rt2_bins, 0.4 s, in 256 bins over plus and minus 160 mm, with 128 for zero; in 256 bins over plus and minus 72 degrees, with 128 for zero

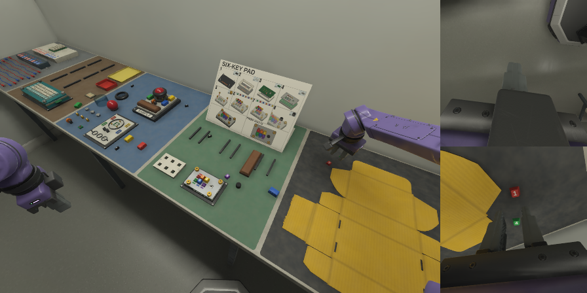R 602 -459 70, 15 -21 -97, 82 57 0, 27. L 332 440 151, 0 0 -100, -77 -64 0, 0. Base. Camera 129 2 638, 66 1 -75, 2 -100 0

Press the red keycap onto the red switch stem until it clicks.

0 129 128 127 128 128 128 181 128 128 128 128 128 128 255 128 128 128
